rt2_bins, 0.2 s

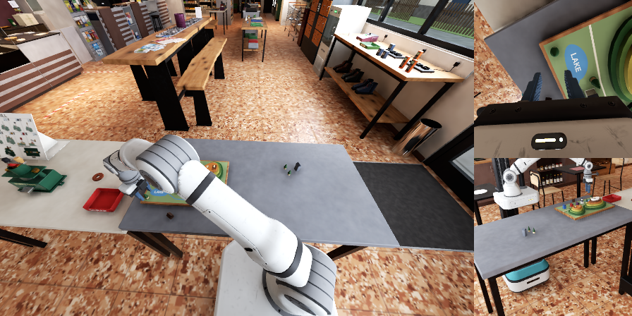R 331 613 92, 0 1 -100, 96 -28 0, 40. Base. Camera 2 157 746, 67 6 -74, 9 -100 0

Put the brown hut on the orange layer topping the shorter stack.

0 117 108 125 127 128 188 163 128 128 128
